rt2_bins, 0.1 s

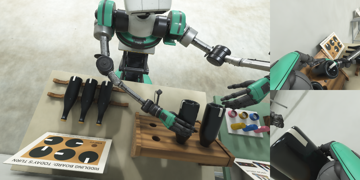R 616 280 299, 18 97 -14, 60 0 80, 96, tips 15 -13 123, 20 105 125, 3 105 126, -13 105 122, -28 102 104. L 503 397 457, -6 -49 -87, -73 61 -29, 96, tips 15 11 123, 21 -105 125, 4 -105 126, -12 -106 122, -28 -102 104. Base. Camera 750 -36 950, -40 6 -92, -8 99 10

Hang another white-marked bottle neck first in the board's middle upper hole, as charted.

0 128 128 128 128 128 128 0 128 128 128 128 128 128 128 128 128 128 128 128 128 128 128 128 127 128 128 128 128 0 128 128 128 128 128 128 128 128 128 128 128 128 128 128 128 128 128 128
